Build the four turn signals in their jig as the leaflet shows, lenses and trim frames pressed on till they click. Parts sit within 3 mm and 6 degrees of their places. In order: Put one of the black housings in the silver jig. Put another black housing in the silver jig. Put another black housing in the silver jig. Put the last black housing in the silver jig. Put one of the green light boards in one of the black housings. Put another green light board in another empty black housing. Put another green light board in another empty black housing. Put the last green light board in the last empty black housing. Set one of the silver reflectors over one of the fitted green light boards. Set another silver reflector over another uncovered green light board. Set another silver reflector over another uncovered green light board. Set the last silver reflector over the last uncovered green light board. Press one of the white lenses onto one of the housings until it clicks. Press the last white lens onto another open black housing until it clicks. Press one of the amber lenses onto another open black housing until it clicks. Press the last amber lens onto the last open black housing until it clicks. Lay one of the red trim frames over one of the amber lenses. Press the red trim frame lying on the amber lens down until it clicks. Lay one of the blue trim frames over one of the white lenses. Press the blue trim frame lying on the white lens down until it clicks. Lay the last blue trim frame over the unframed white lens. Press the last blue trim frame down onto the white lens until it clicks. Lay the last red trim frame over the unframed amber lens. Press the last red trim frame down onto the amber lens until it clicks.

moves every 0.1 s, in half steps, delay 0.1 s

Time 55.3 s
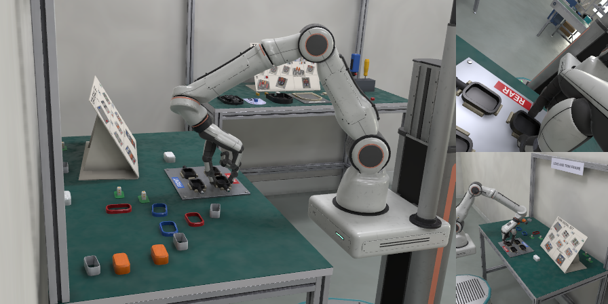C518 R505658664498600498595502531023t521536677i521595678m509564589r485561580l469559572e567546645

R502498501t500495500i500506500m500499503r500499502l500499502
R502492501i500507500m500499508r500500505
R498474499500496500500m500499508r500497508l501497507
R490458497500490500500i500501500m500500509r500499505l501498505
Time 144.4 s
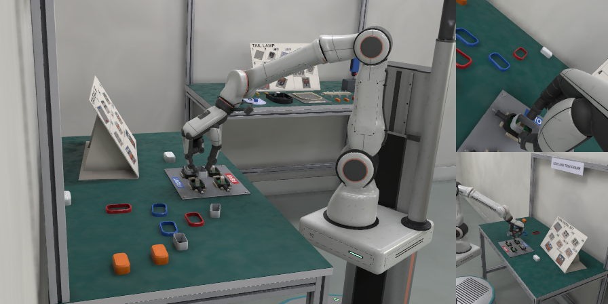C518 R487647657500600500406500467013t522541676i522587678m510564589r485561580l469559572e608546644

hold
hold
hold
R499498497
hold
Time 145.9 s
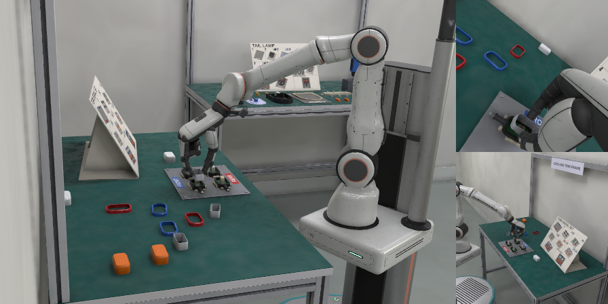C518 R484649657501600500404501471013t522541676i522587678m510564589r485561580l469559572e606546644

R503530499
R502522501
hold
R501502498
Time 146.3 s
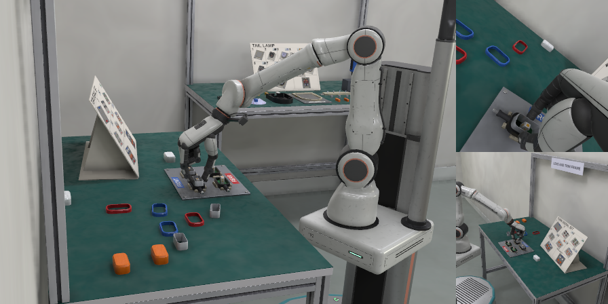C518 R485655657501600500404501471013t522542676i522587678m510564589r485561580l469559572e603546645

hold
hold
Rt501505499i501495499
R500502500t500502500i500498500
Rt500499500i500501500
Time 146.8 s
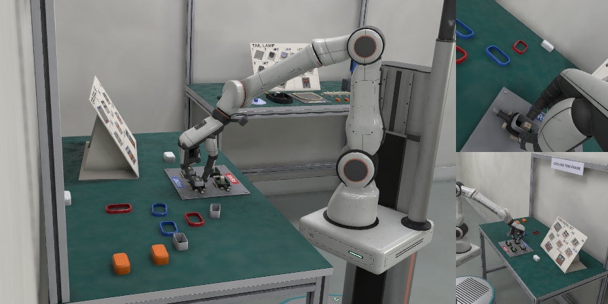C518 R485655656501600500404501472013t522541676i522587678m510564589r485561580l469559572e603546645

Rt500499500
Rt500499500i500502500
Rt500498500i499503500
R501496498t500494500i499509500m500499502r500499502l500499502
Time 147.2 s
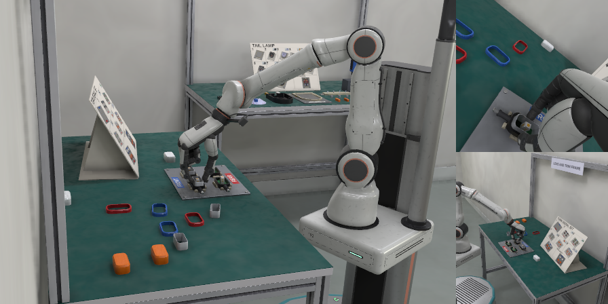C518 R484655657501600500404501471016t522539676i522588678m510564589r485561580l469559572e603546645

R501490498t500493500i499513500m500500503r500500505
R500476491t500496500m499498509r500499506l501497507
R498468478t500499500i500504500m499500508r500499504l501499504
R497476448i500499500m499500509r501496506l502497505
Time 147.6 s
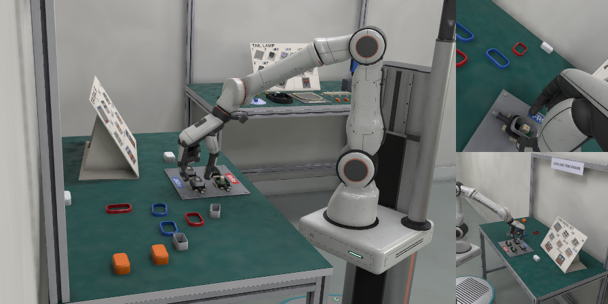C518 R484652655501600500404501472028t521533676i521601678m509562596r485560585l469556578e604546645

R498490417500498500500m500499507r500497505l501498504
R498498401r500498505
R498498396i500499500m500500503r500500503l500500502
R497498395499498502500r500500503l501501502
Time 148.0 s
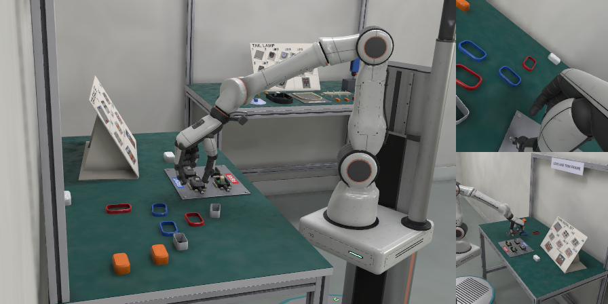C518 R484650637501600501404501471027t521533676i521600678m509561604r486557592l470554582e608546644

R497498395
R497498395497498501500m500500501l500501502
R497498395497496501500
R497500395
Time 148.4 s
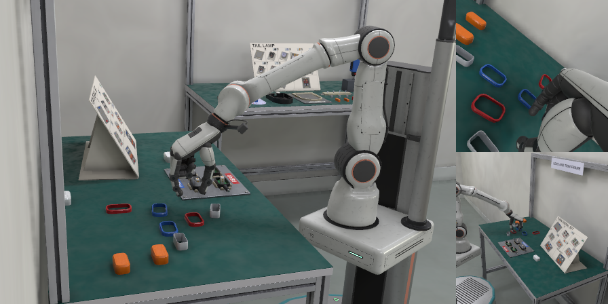C518 R483650614501600501405501469027t521533676i521600678m509562605r486557594l470555584e607546644

R497500395499498502500
R498498393499498502500
R497500395497498501500
R497500395497498501500
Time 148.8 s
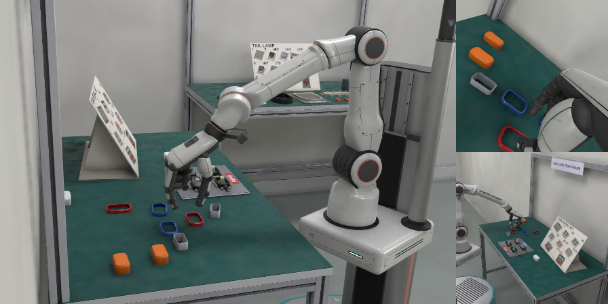C518 R483650591500600501405501468027t521533676i521600678m509561605r486557594l469556585e602546642

R498500396497498501500
R498500401497498501500
R497500411497498501500
R498506430497498501500
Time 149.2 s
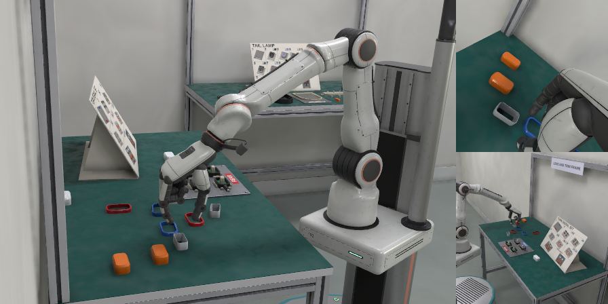C518 R482650569500600501406501467027t521533676i521600678m509561605r486557594l469556585e594547636

R499512456
R500510479
hold
hold
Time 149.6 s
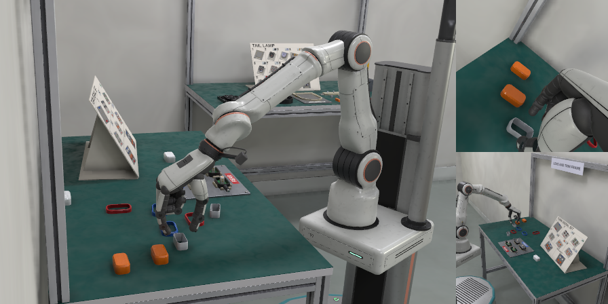C518 R482652560500600501406500466027t521533676i521600678m509561605r486557594l469556585e589548631

hold
hold
hold
R502498505
hold
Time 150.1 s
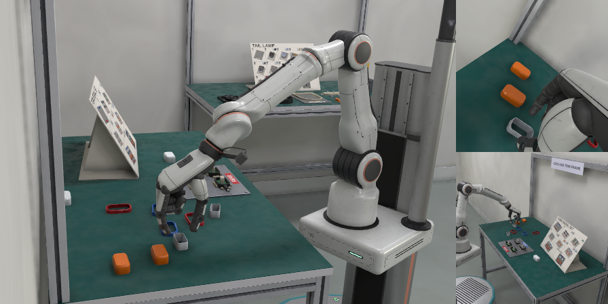C518 R482652560500600500406500466027t521533676i521600678m509561605r486557594l469556585e589548632

hold
hold
R500508500500502500500
R500520500500506500500
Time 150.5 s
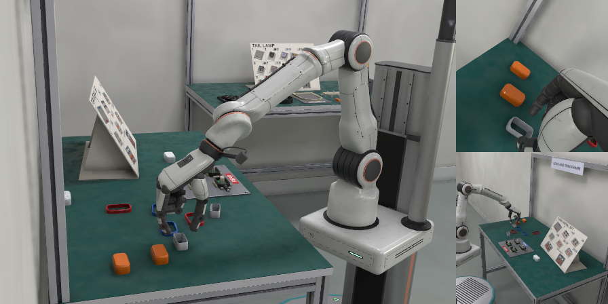C518 R482652561500600500406500466027t521533676i521600678m509561605r486557594l469556585e589548632

R501530503
R501530503
R502518501
hold
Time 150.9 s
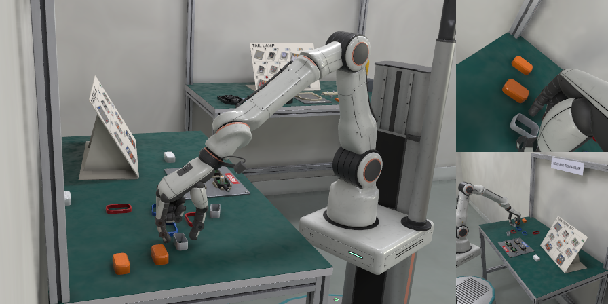C518 R482658561501600500405500469027t521533676i521600678m509561605r486557594l469556585e587549630

hold
hold
Rt500505500i500496500
hold
Rt500504500i500495500
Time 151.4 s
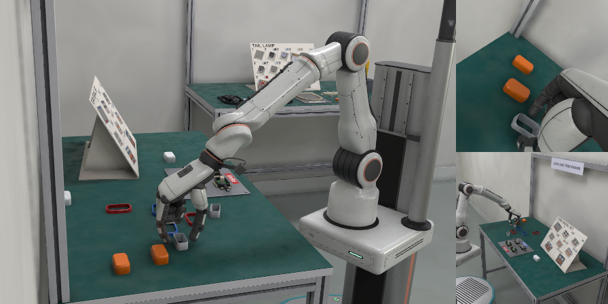C518 R482658560500600500405500469023t521536676i522598678m509561605r486557594l469556585e587549630

Rt500504500i500495500
Ri500495500
Rt500503500i500495500
Rt500504500i500495500
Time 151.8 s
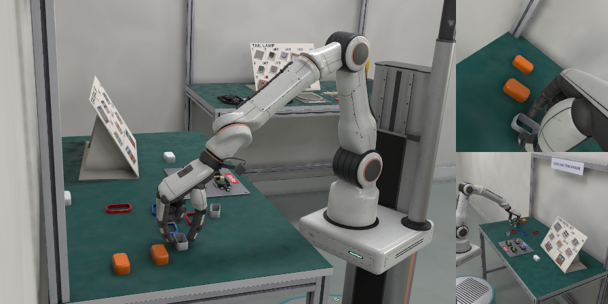C518 R482658560500600500405500469016t522540676i522593678m509561605r486557594l469556585e587549630

Ri500495500
Rt499504500i500495500
Rt500502499i500497499m500500499r500501499l501500499
Rt501506498i501494498m500500496r500501496l501500496
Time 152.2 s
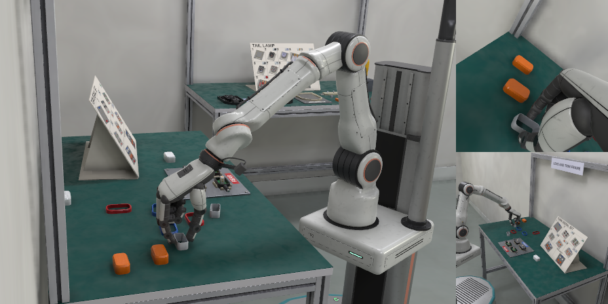C518 R482658560500600500405500469012t521542677i522589679m509562605r486557594l469556585e587549630

Rt501507498i501493498m500499495r500500496
R501488503t501508498i501493498m500500495r500500496l501501496
R500468504m500500495r500500496l501501496
R504448518m500500496r500500496
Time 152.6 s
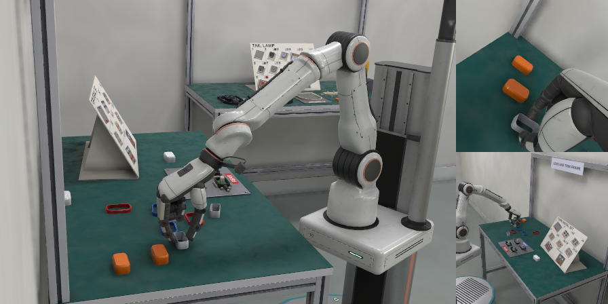C518 R482657561500600500405500469011t522543676i522588678m509562600r486557589l470556580e587549630

R511438543m500500496r500501496l500501497
R516444571m500500496r500501496l500501497
R523462591m500500496r500501496l500501497
R525480603m500500496r499501496l500501497
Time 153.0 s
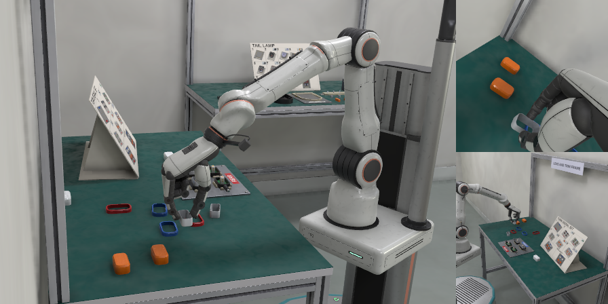C518 R484645572500600500405499468011t522543676i522588678m509562594r486558584l470558576e595547637

R525492608
R525498608m500501497r499502498l500501498
R525500608
R524500605
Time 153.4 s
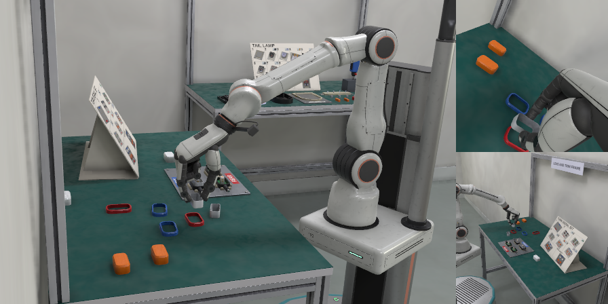C518 R489644595499600499405499468011t522543676i522588678m509563590r486559580l469559573e609546645

R525500608m500501499r500502499
R525500608
R525500608501500498500
R525500608
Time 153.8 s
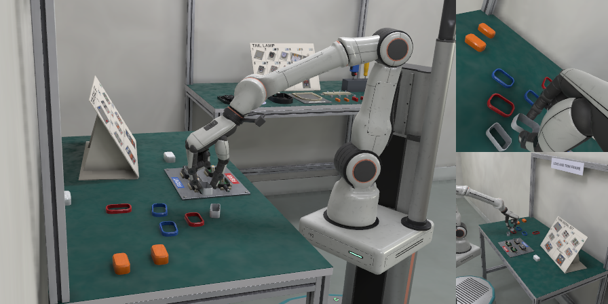C518 R494643618499600499405499468012t522543676i522588678m510564589r486561579l469559572e620547646

R525500608
R525502608
R524502609
R524502605
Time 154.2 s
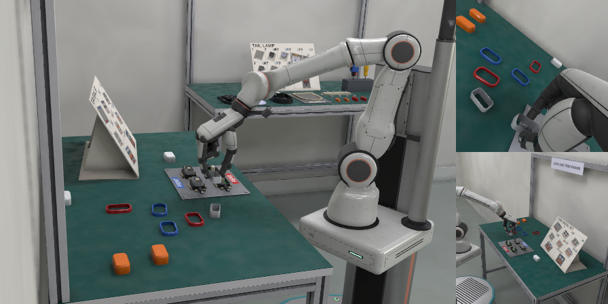C518 R500644641499600498405498468012t522543676i522588678m510564589r486561579l469559572e626548641

R522504599502498497500
R519512586
R512522561
R508522532
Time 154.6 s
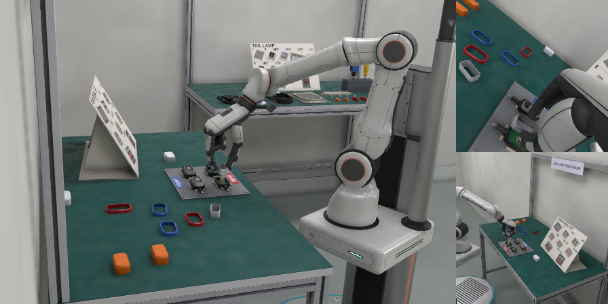C518 R504645661499600498405499467012t522543676i522588678m510564589r486561579l469559572e623547637

R504514514
hold
hold
hold
